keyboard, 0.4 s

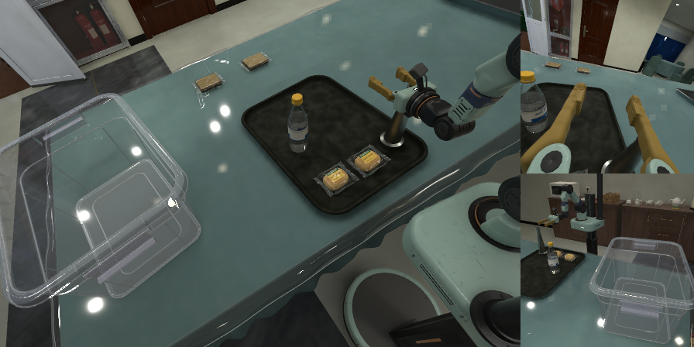R 277 457 602, -31 11 95, 95 0 31, 66. Camera 756, -12 81 58, 99 14 0

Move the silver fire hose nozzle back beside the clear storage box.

> d64 f10 w9 e9
